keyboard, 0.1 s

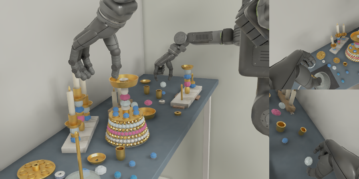R 124 472 1565, 0 100 0, -100 0 -8, 32, tips 15 14 124, 15 79 125, 6 43 74, -10 41 66, -21 39 59. L -82 182 678, 8 98 18, 91 0 -41, 47, tips 15 -16 124, 21 -78 126, 4 -78 125, -12 -78 122, -27 -80 109. Base. Camera 518, -2 32 95, 100 5 0

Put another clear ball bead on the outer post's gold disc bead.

R> d1 f6 s1 x16 thumb 0 2 0 index 0 -3 0
